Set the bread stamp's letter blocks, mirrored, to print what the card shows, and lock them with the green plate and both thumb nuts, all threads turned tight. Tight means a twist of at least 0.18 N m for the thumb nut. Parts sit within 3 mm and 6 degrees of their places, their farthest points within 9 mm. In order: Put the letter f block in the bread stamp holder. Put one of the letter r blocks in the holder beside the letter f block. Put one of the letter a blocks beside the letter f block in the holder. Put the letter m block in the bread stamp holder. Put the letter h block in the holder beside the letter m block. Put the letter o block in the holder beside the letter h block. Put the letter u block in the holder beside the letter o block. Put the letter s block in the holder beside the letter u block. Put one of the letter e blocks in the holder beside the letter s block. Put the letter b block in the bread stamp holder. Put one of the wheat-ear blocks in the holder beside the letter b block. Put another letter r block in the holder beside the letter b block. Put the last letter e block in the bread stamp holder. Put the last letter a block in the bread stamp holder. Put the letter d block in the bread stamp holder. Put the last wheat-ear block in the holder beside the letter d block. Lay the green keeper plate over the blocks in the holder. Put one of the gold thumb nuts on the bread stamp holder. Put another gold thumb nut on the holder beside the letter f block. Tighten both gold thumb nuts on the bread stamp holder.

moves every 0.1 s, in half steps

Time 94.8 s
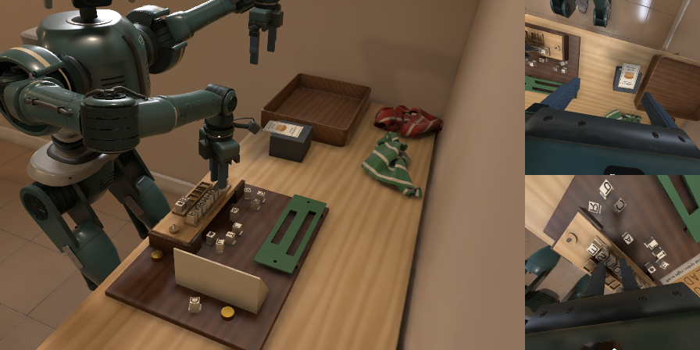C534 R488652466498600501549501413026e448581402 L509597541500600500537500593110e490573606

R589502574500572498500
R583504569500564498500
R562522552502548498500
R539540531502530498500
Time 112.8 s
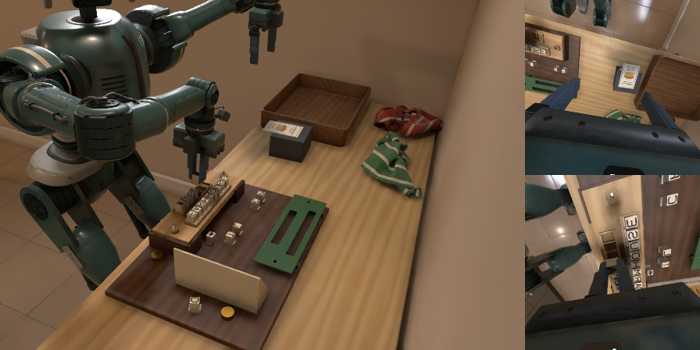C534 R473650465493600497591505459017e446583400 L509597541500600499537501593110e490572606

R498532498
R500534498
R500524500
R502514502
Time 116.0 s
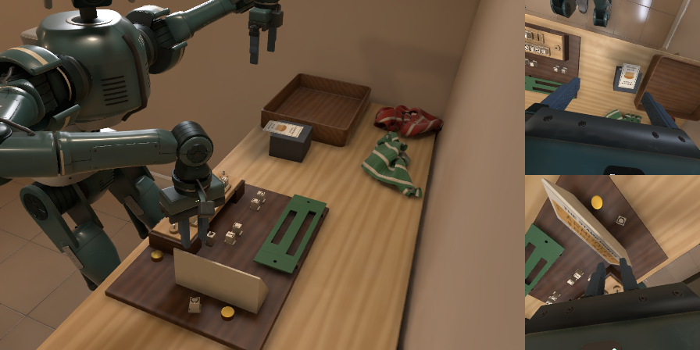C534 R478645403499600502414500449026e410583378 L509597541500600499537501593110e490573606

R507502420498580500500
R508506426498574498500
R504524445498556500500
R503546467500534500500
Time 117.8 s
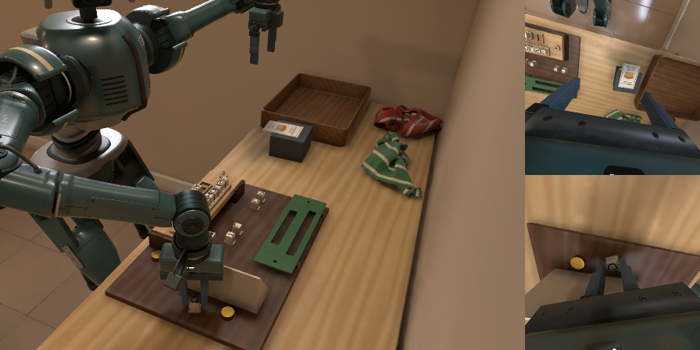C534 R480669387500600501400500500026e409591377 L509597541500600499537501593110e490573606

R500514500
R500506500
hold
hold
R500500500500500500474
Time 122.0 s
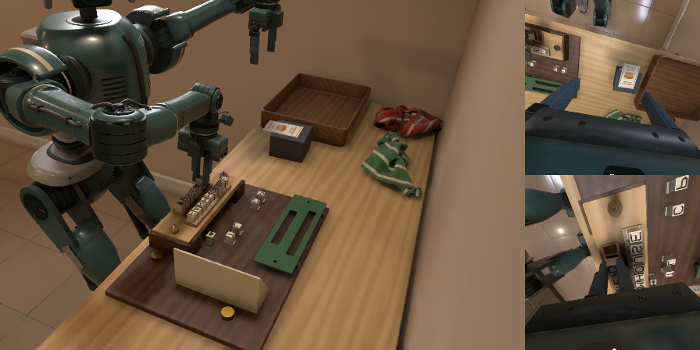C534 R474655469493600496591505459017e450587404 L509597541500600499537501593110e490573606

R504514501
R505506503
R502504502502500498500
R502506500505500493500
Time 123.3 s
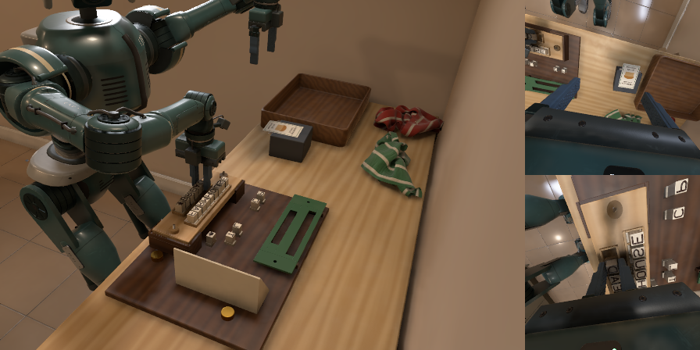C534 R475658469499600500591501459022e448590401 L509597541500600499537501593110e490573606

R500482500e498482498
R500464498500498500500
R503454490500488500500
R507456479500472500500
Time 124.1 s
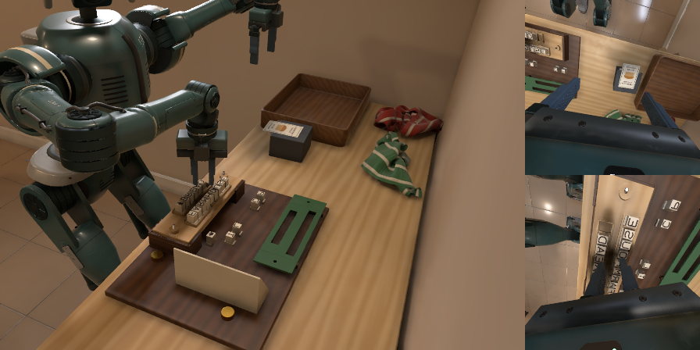C534 R478648457499600501599500512026e440585393 L509597541500600499537501593110e490573606

R518500431500408502500
R518504431498408502500
R517520433498410500500
R515536439500416498500
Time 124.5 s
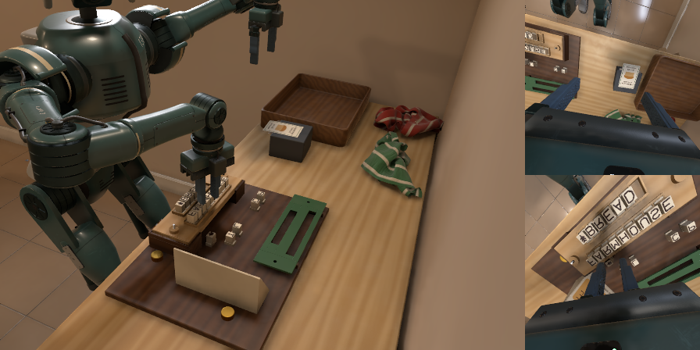C534 R481650442498600501569500572026e432588387 L509597541500600499537501593110e490573606

R512544454500436500500
R508540469500458500500
R504524487500480500500
hold
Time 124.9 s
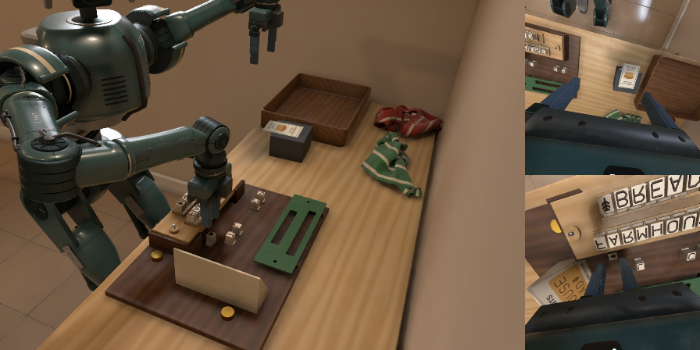C534 R483658435499600501542499591026e429593385 L509597541500600499537501593110e490573606

R500500500
Re500492500
R500500500
hold
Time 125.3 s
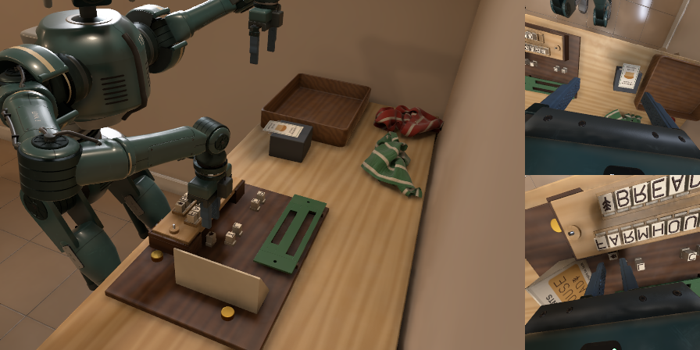C534 R483658435498600501541500591026e430592385 L509597541500600499537501593110e490572606

hold
hold
R500504500
R500510500
R500518500500498498500
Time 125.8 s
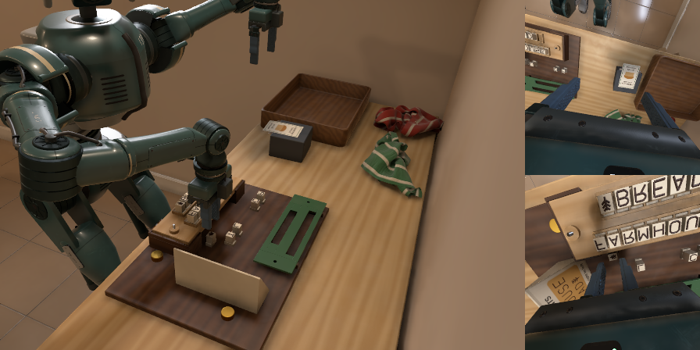C534 R483659435499600501541500591026e430592385 L509597541500600499537501593110e490572606

R500526500
R500532500
R502534500
R500534500
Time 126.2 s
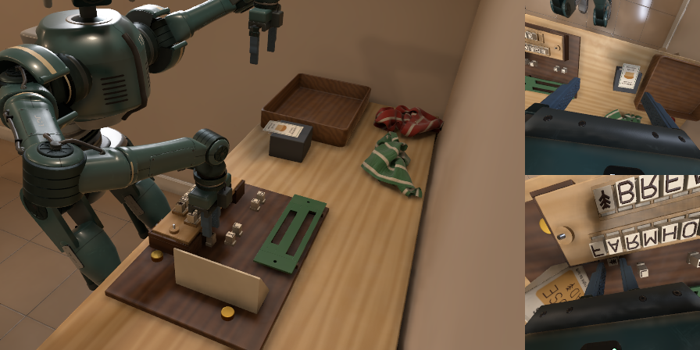C534 R483665435499600501541499591026e430595385 L509597541500600499537501593110e490572606

R500532500
R500524500
R500516500
hold
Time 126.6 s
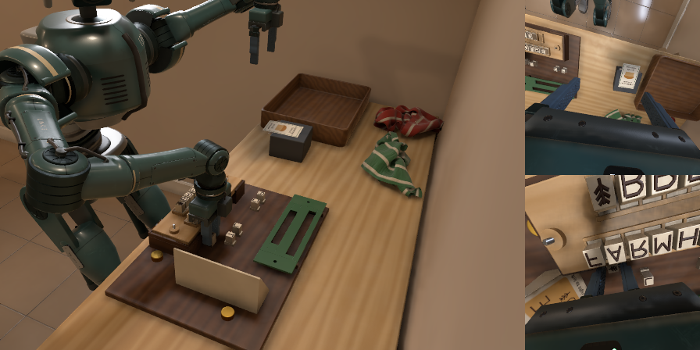C534 R483671435499600501541500591026e430598386 L509597541500600499537501593110e490572606

hold
R500500500500500500474
hold
hold
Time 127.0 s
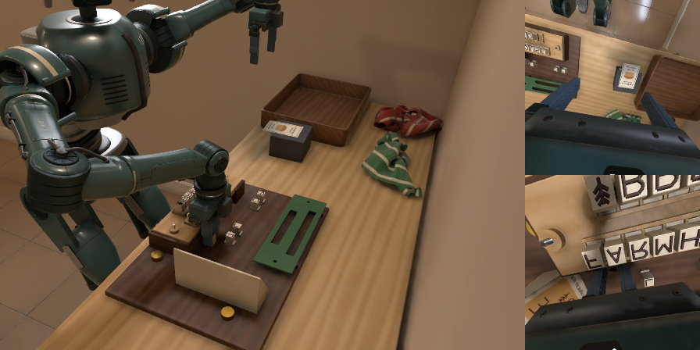C534 R483671435499600501541500591018e431598386 L509597541500600499537501593110e490572606

hold
hold
hold
R500482500
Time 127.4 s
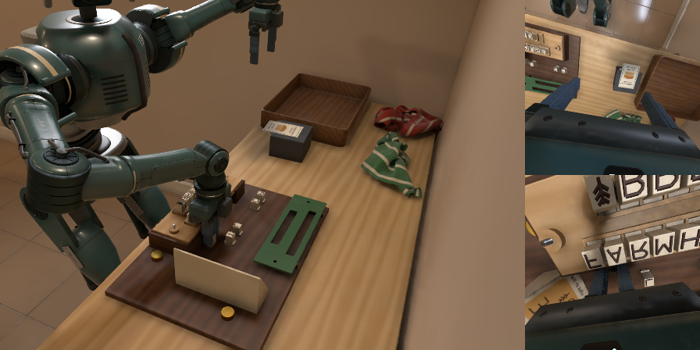C534 R483671435499600501541500591017e431598386 L509597541500600499537501593110e490572606

R500462500
R502440500
R502426502500502500500
R497422510498514500500
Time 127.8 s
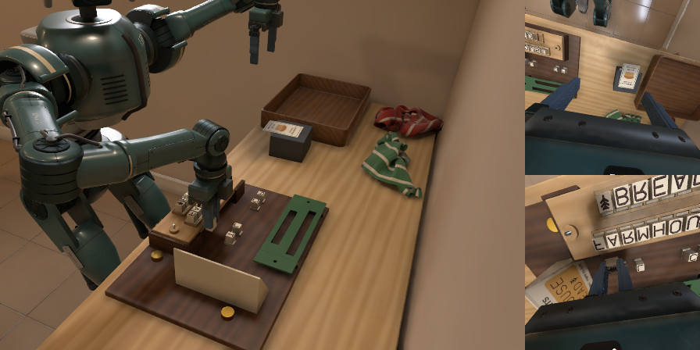C534 R484657435500600501542499591017e430593385 L509597541500600499537501593110e490572606

R495426523498528500500e507460505
R492450544498552498500e523468517
R489474564498574498500e539476529
R486492573496586501500e548484536
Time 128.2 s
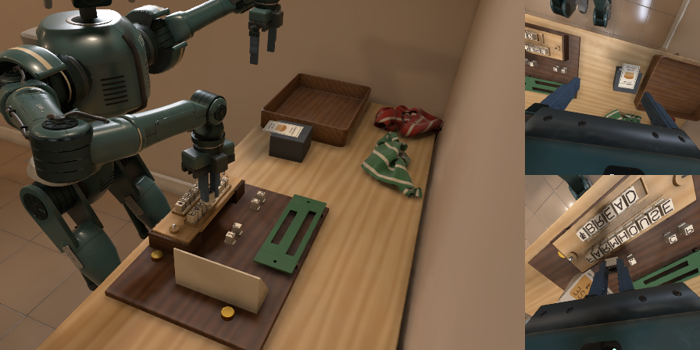C534 R482647446500600498577501564017e434586389 L509597541500600500537501593110e490573606

R487498577496592501500e552490541
R485500579496592501500e553488547
R485500577498592500500
R485502575498590500500
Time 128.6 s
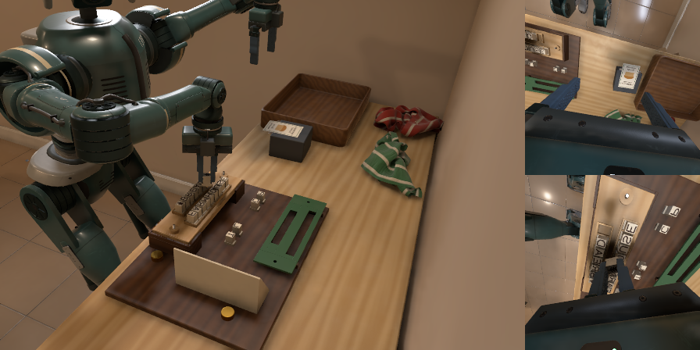C534 R478647463496600496600504500017e445584399 L509597541500600500537501593110e490573606

R486504571498584502500
R489508552498564502500
R495512533500540502500
R498508516500520500500
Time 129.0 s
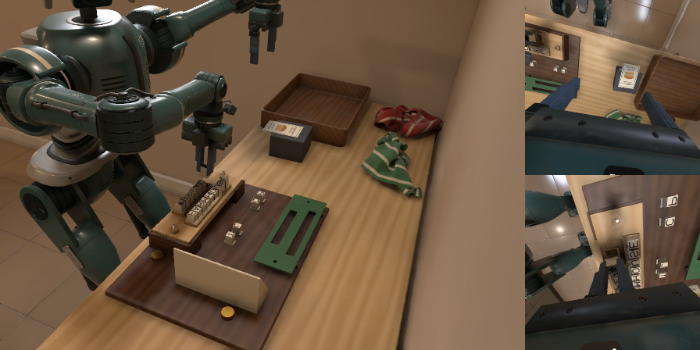C534 R476649473493600496592505462017e452584407 L509597541500600500537501593110e490573606

hold
R500500500
hold
R500504498
R498518500
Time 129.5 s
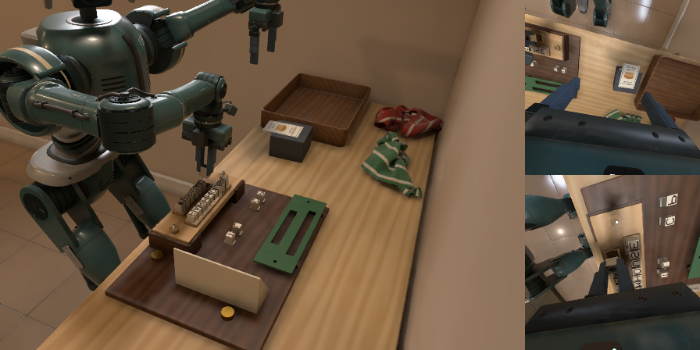C534 R476650474493600496591505459017e453584408 L509597541500600499537501593110e490573606

R498532500
R498532500
R500524500
R504514501
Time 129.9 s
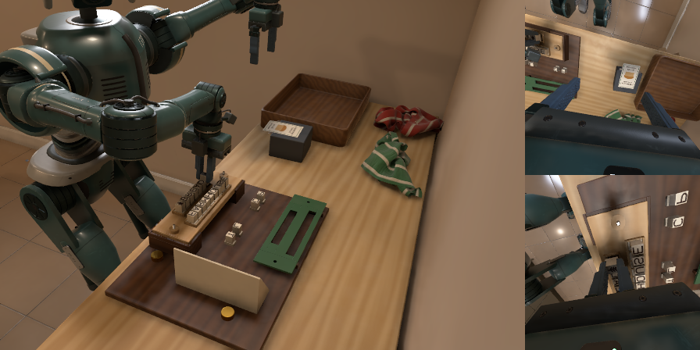C534 R476655474493600496591505459017e453588408 L509597541500600499537501593110e490573606

R506508501
R502504500502500498500
R500506500505500495500
R500510498507500491500e490500487
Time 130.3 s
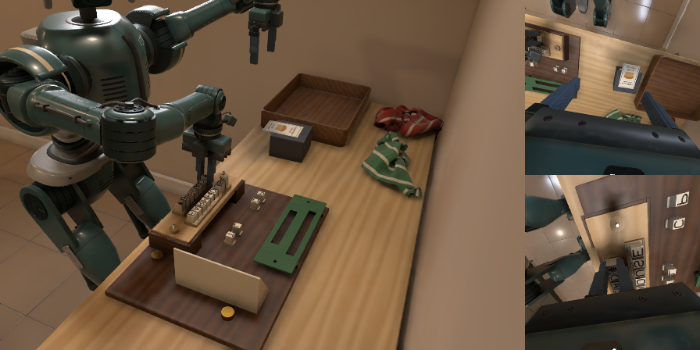C534 R476657474494600498591504459017e453589407 L509597541500600499537501593110e490573606

R500510498505500491500
hold
R500502500502500498500
hold
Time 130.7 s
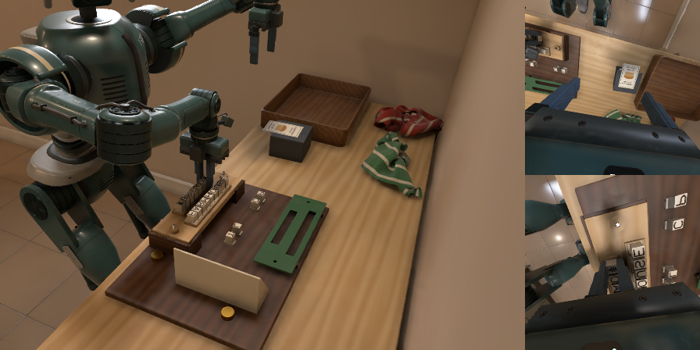C534 R476658474499600500591501459017e452588405 L509597541500600499537501593110e490572606

hold
R500502500500500500510
R500498500500500500509
R500484500
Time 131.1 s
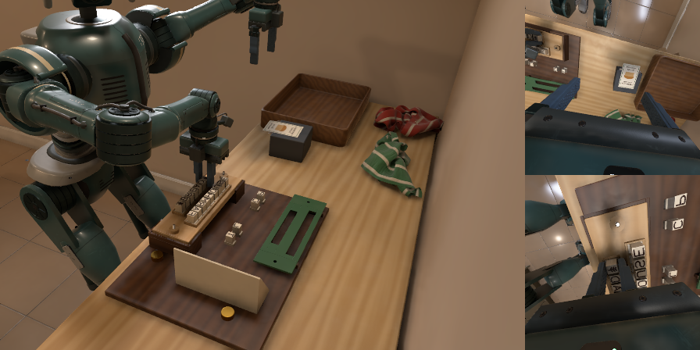C534 R476658474499600500591501459026e452588405 L509597541500600499537501593110e490572606

R500470500
R500468500
R502476498
R515488492
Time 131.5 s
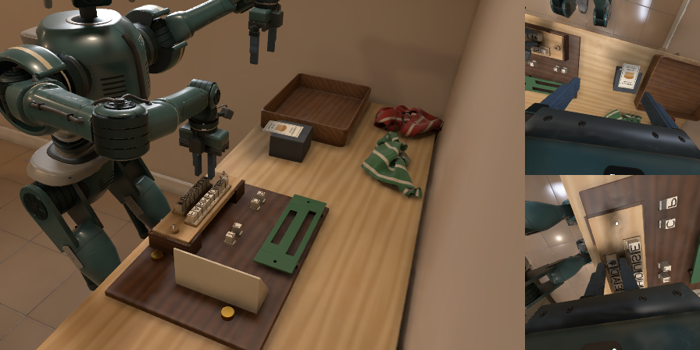C534 R476652474499600501591501459026e451585405 L509597541500600499537501593110e490572606

R536496483500500500540
R564500469500500500540
R590502455500500500540
R605502446500500500540
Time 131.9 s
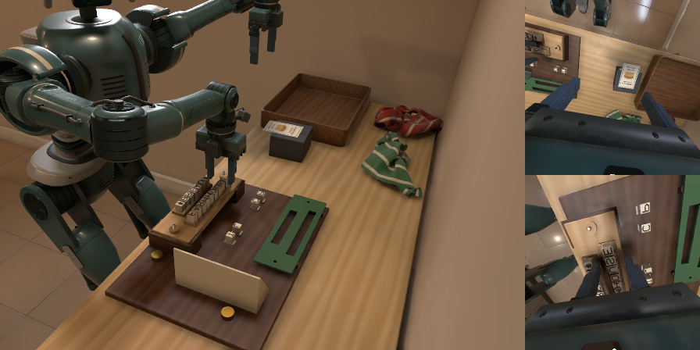C534 R490652467499600501591501459050e451586404 L509597541500600499537501593110e490572606

R609500446500500500540
R611500446500500500540
R611506446500500500533
R609526446
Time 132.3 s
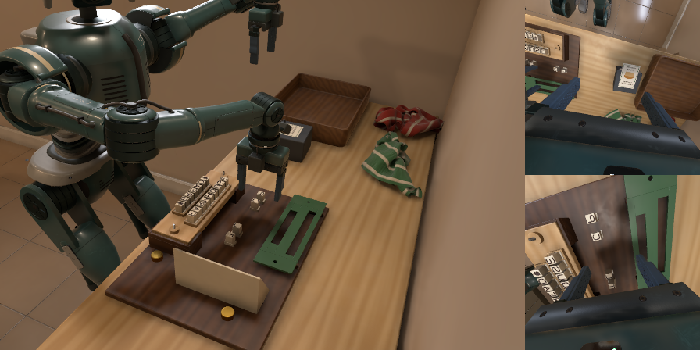C534 R513652455498600502591503459086e455590410 L509597541500600500537501593110e490572606

R602548451
R575552463
R547542477
R525524490
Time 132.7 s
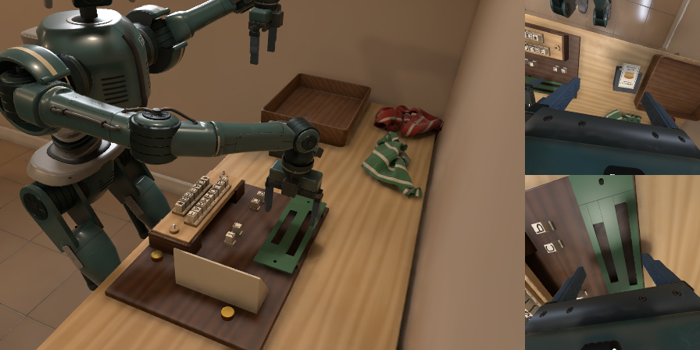C534 R530662446498600502591503459101e461597421 L509597541500600500537501593110e490572606

R508510499
hold
R500500500
R502500500
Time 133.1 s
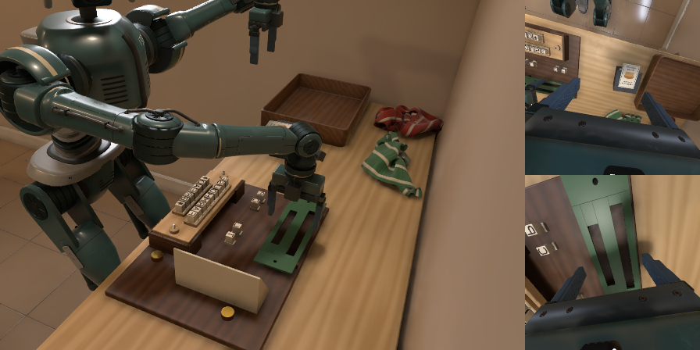C534 R531663446499600502591502459101e461598422 L509597541500600499537501593110e490572606

R504502499
R506506499500500498500
R504518497
R502530498
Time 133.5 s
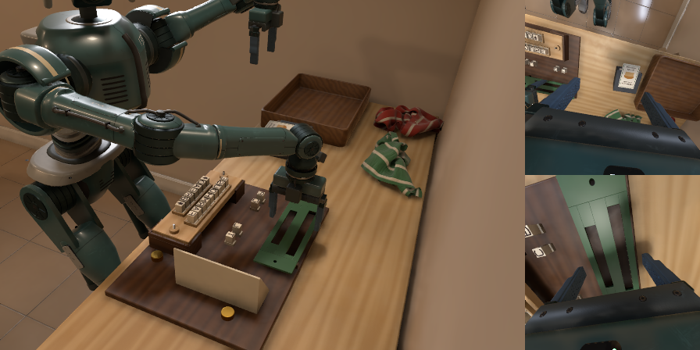C534 R532665446500600502591501459101e462599422 L509597541500600499537501593110e490572606

R500534500
R500534502
R500526500
R500516500
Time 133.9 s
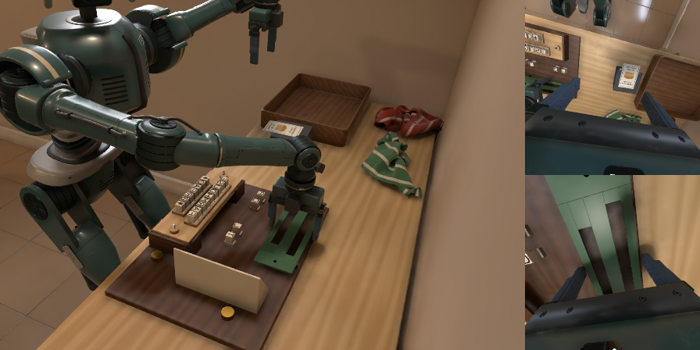C534 R532672446500600502591501459101e462602424 L509597541500600499537501593110e490572606

hold
hold
R500500500500500500460
R500500500500500500460
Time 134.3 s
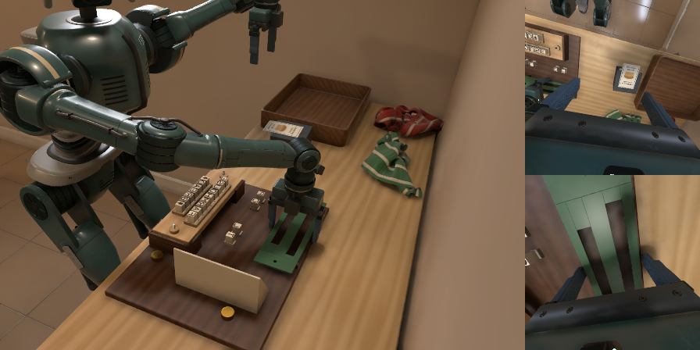C534 R532673446500600502591501459097e462603424 L509597541500600499537501593110e490572606

R500500500500500500460
R500500500500500500460
R500500500500500500490
R500500500500500500490
R500500500500500500490
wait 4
R488482502
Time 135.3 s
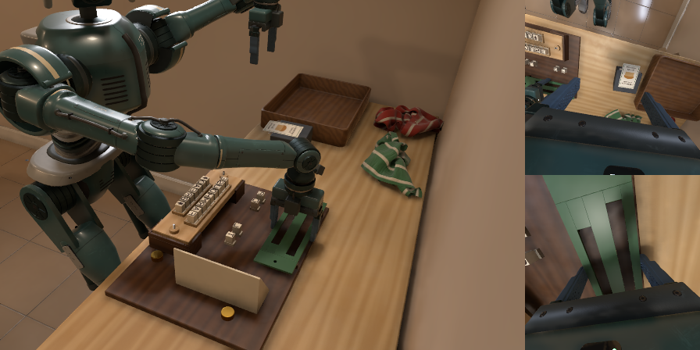C534 R532673446500600502591501459089e462603424 L509597541500600499537501593110e490572606

R471462506500500498500
R445438512
R424422517500500498500
R412416519498500498500e458436435
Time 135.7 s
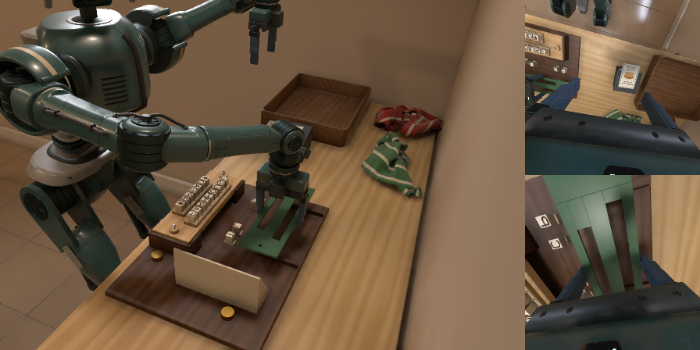C534 R521661448502600501591499459089e456595411 L509597541500600499537501593110e490572606

R406420520498500498500
R404438520
R406460520500500498500
R406480522
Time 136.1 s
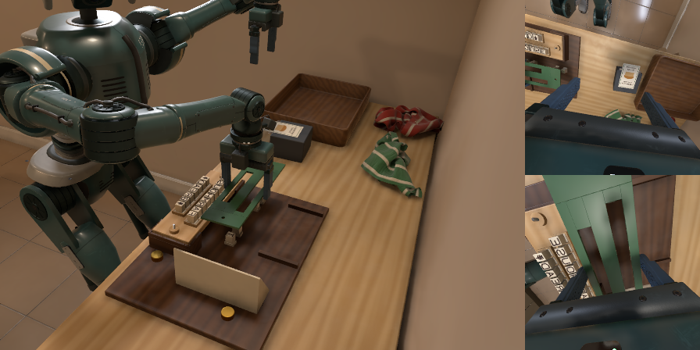C534 R500648453504600500591496459089e447585400 L509597541500600499537501593110e490573606

R406494522500500498500
R410508519
R416518518498500498500
R438528515
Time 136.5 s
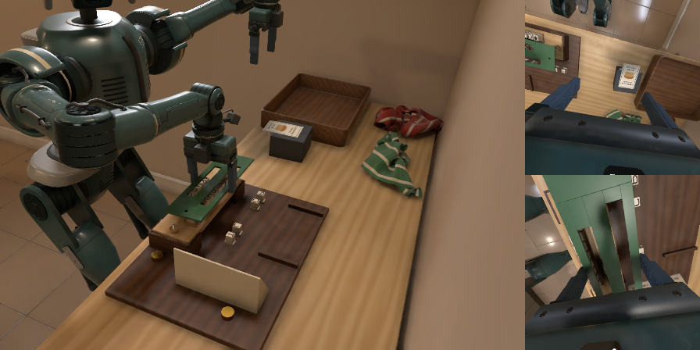C534 R483648456506600499591494459089e441584394 L509597541500600499537501593110e490573606

R459532510
R482520503
R494506501
Re500492500
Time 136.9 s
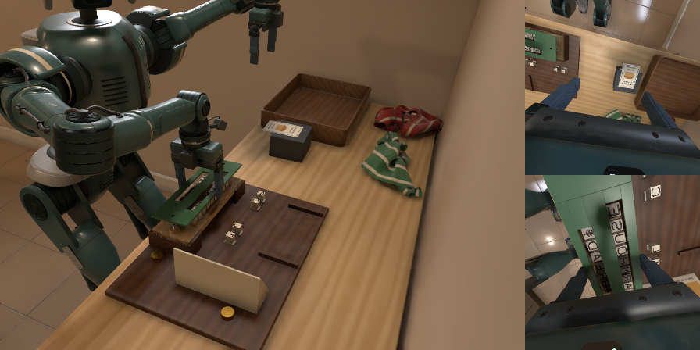C534 R476654458506600498591494459089e440586393 L509597541500600499537501593110e490573606

hold
hold
R500506500500500498500
R500510500497500494500
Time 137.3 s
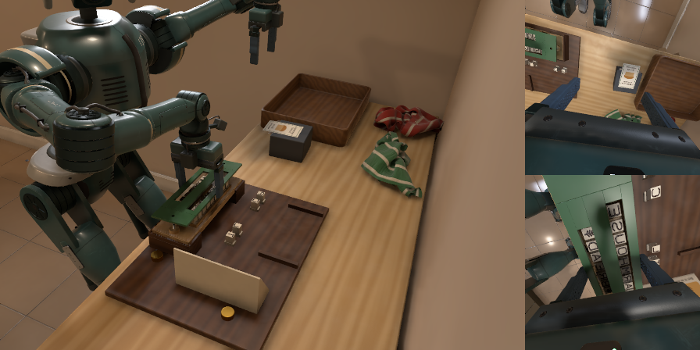C534 R476654458506600498591493459089e440585394 L509597541500600499537501593110e490573606

R500510500
R500506500
R502502500
R504500499
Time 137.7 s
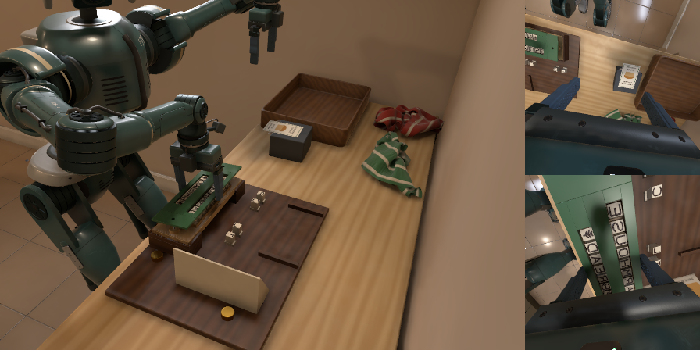C534 R476656458508600496591491459089e441586394 L509597541500600499537501593110e490573606

R504502499
R500502500
R498502500
R496502501
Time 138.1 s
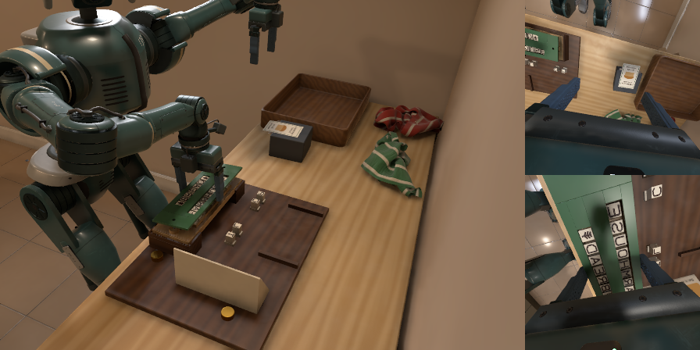C534 R476657458508600496591491459089e441586394 L509597541500600499537501593110e490573606

R496502501
R498502500
R502502500
R504502499
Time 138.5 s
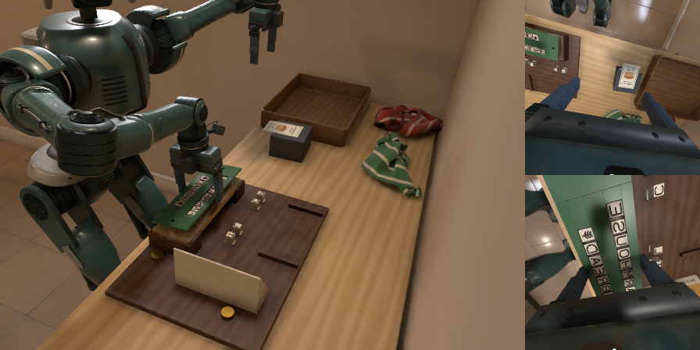C534 R476657458508600496591491459089e441587394 L509597541500600499537501593110e490573606

R504502499
R500502500502500502500
R498502500506500511500
R498504500509500521500
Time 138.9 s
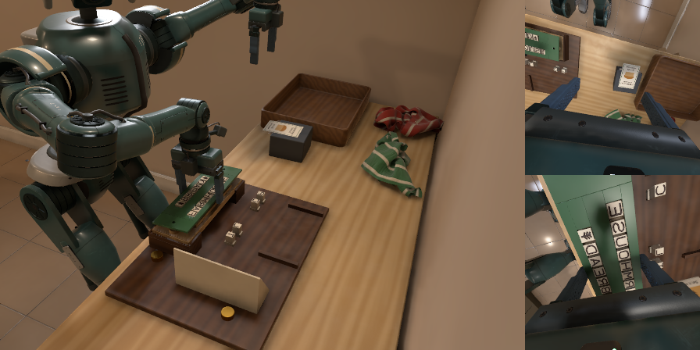C534 R476658458505600498591495459089e441588394 L509597541500600499537501593110e490573606

R500506502506500515500
R500508502503500506500
hold
hold
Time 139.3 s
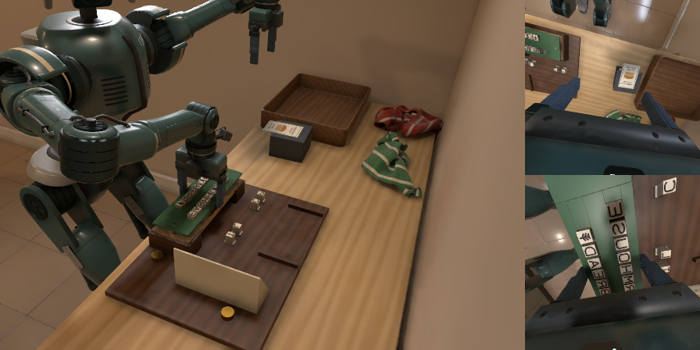C534 R476660458497600502591503459089e441590394 L509597541500600499537501593110e490573606

hold
R500504500
R500508500
R500508500
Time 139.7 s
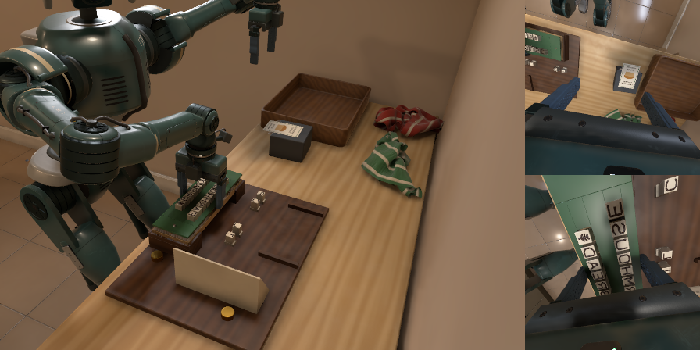C534 R476661458497600502591503459089e441590394 L509597541500600499537501593110e490573606

R500504500
hold
hold
R500502500500500500510
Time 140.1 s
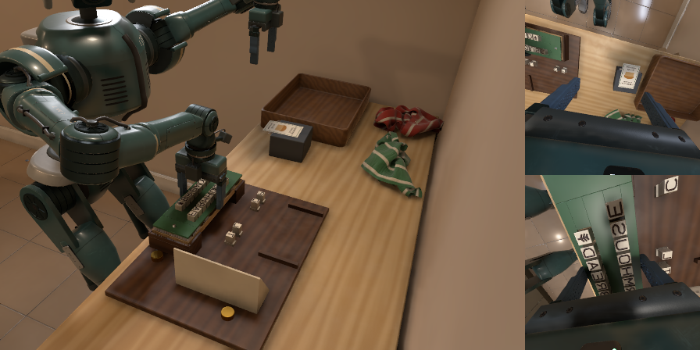C534 R476661458498600501591502459090e441590394 L509597541500600499537501593110e490573606

R500498500500500500509
R498484498
R495466491502498500460
R486456472504496497460
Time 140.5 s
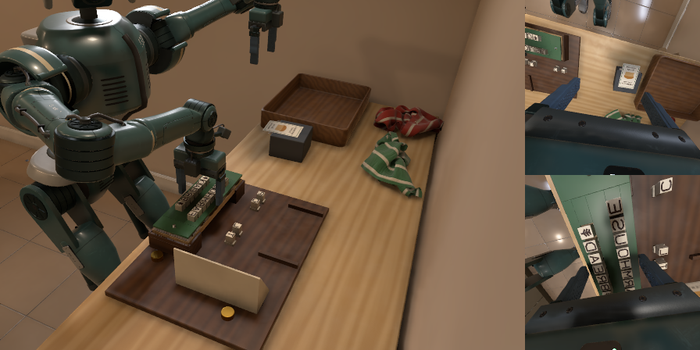C534 R475656457499600503592502460085e440589393 L509597541500600499537501593110e490573606

R473458451506496497460
R462474435510494497460
R455492424512492496463e391504443
R452500418511492494500e377508449
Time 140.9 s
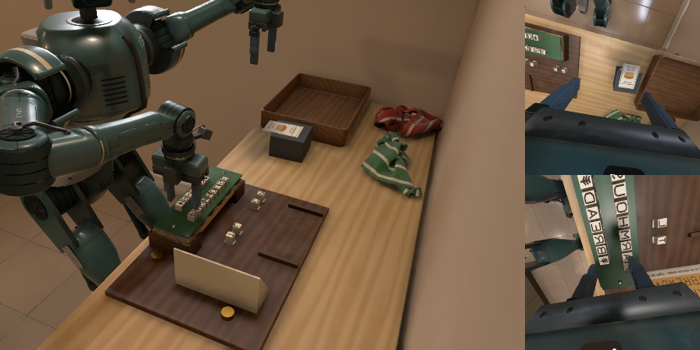C534 R466652442502599510594502465049e421587381 L509597541500600499537501593110e490573606

R454500418511492494500
R454500420512492496500
R459502427510492497500
R468510446508494497500
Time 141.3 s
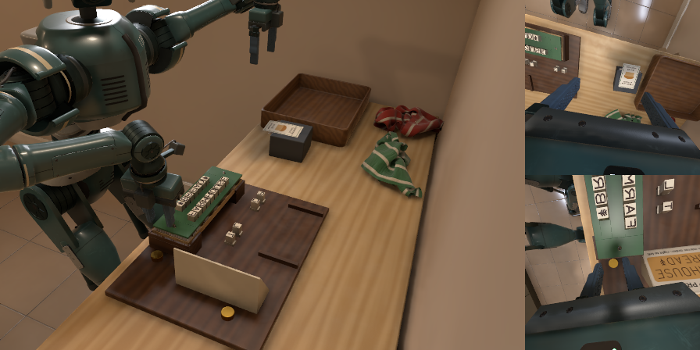C534 R457652425505598519595501470035e394591374 L509597541500600499537501593110e490573606

R479522465504496499500
R491546483
R499566494500500500500
R500564500
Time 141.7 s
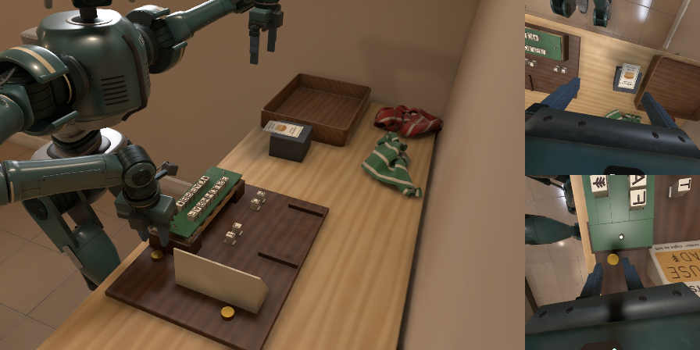C534 R455661421505598520596501471035e389594374 L509597541500600499537501593110e490573606

R500546500
R500522500
hold
R500500500
R500500500
R500504500
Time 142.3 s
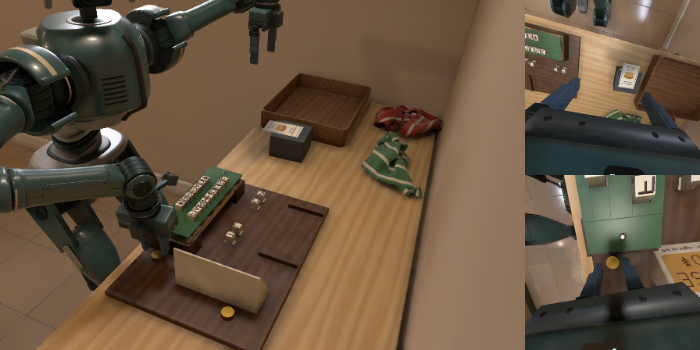C534 R455668421505598520596501471035e390596374 L509597541500600499537501593110e490573606

R500518500
R500532500
R500528500
R500518500
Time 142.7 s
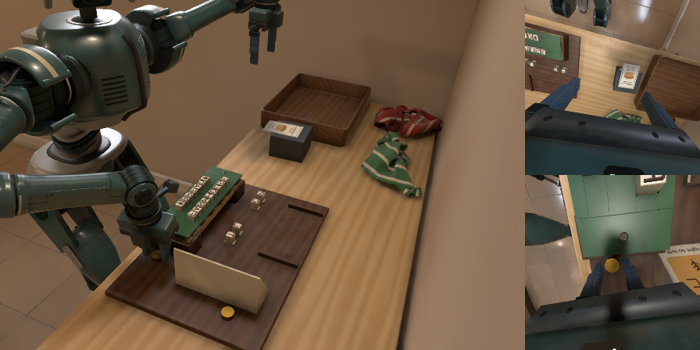C534 R455672421505598519596501471035e391598374 L509597541500600499537501593110e490573606

hold
hold
R500500500500500500465
hold
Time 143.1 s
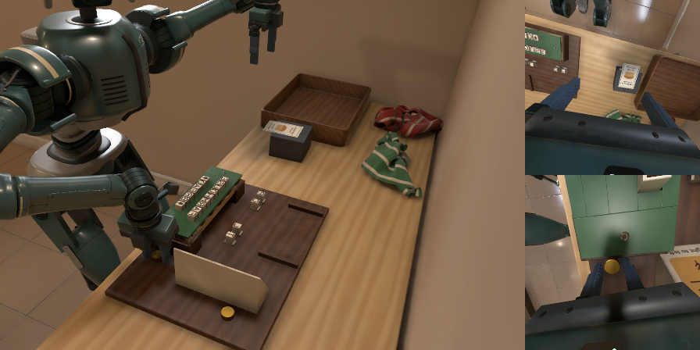C534 R455674421505598519596501471032e391598374 L509597541500600499537501593110e490573606

hold
hold
hold
hold
R500484500e502486500
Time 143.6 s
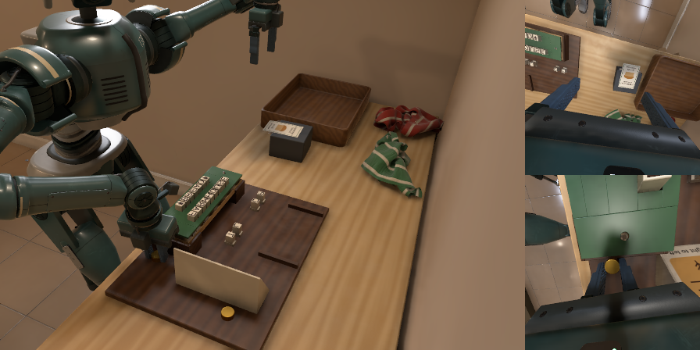C534 R455674421505598519596501471024e391598374 L509597541500600499537501593110e490573606

R500464500e494482499
R500442500
R500426500
R503420504500498500500
